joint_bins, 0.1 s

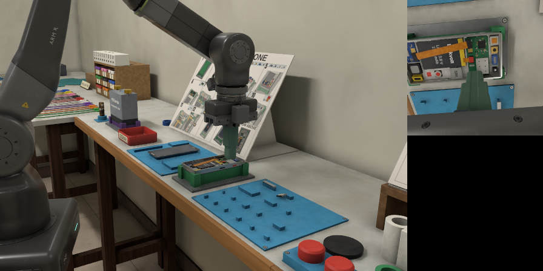R joints -14 31 91 0 58 -99, 520 47 59, 0 0 -100, 92 39 0, 0. Torso joints 345. Camera 340 -779 333, 14 95 -27, 99 -14 0

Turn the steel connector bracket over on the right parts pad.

136 135 119 128 131 120 32 128
